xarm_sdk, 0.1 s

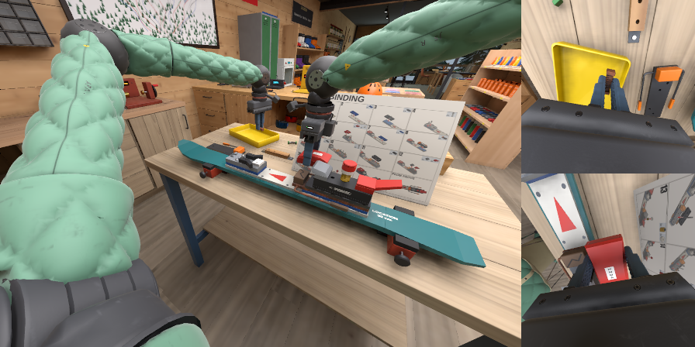R 606 175 977, 0 0 -100, 100 0 0, 55. L 823 498 951, 0 0 -100, -97 26 0, 11. Base. Camera 136 53 1223, 70 45 -55, 54 -84 0
right.set_servo_cartesian([605.9, 175.3, 977.0, 180.0, 0.0, 89.9])
right.set_gripper_position(425)
left.set_servo_cartesian([823.5, 497.8, 951.0, -179.9, 0.2, -105.1])
left.set_gripper_position(89)
base.move(0.0, 0.0, 0.0)

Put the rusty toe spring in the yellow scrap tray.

right.set_servo_cartesian([605.6, 175.5, 977.3, 180.0, 0.1, 89.9])
right.set_gripper_position(348)
left.set_servo_cartesian([820.6, 499.5, 941.0, -179.9, 0.2, -105.1])
left.set_gripper_position(2)
base.move(0.0, 0.1, 0.0)
